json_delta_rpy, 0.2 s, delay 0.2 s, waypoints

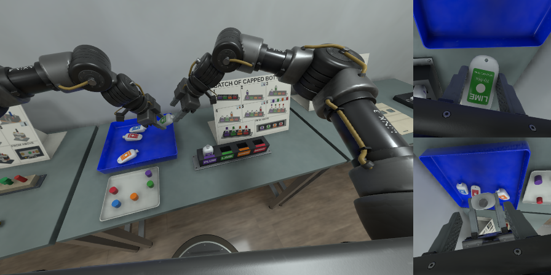R 575 87 220, 14 62 -77, -94 -17 -31, 65. L 583 150 162, 34 -32 -89, 94 11 32, 43. Base. Camera 129 -5 548, 67 -5 -74, -7 -100 0

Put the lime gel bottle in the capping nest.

{"right": {"position": {"x": 0.1, "y": 0.4, "z": -0.6}, "rotation": {"roll": 0.1, "pitch": -0.2, "yaw": 0.0}}, "left": {"position": {"x": 0.6, "y": -3.3, "z": 1.9}, "rotation": {"roll": -1.2, "pitch": 0.8, "yaw": 3.0}, "grip": 0.30}, "base": {"forward": 0.1, "left": 0.0, "turn_left": 0.0}}
